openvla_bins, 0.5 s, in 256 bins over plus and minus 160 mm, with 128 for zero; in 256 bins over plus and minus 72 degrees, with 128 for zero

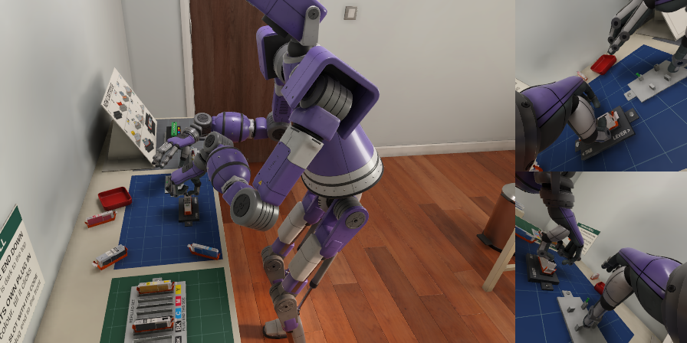R -299 -11 1329, -35 93 -8, -36 -21 -91, 96, tips 15 -12 123, 21 106 124, 4 106 125, -13 107 122. L -239 83 1247, -9 85 52, 98 -3 21, 13, tips 18 -27 106, 17 -67 108, 6 -43 74, -10 -40 66. Base. Camera 773, 4 -85 -52

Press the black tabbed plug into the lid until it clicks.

128 128 128 128 128 128 255 128 128 128 128 128 128 128 128 128 128 128 128 139 127 130 128 128 128 37 127 129 129 128 128 128 128 128 128 128 128 128 128 128 128
